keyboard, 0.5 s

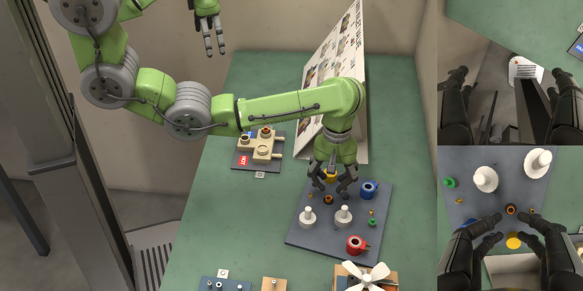R 191 847 742, 0 100 0, -96 0 26, 22, tips 18 -19 147, 18 19 147, -18 20 147, -18 -20 147. L -90 718 1208, 0 100 0, 25 0 -97, 126, tips 18 74 147, 18 -74 147, -18 -74 147, -18 74 147. Base. Camera 908, -6 69 72, 100 9 0

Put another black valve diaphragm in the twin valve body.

R> a1 f29 x1
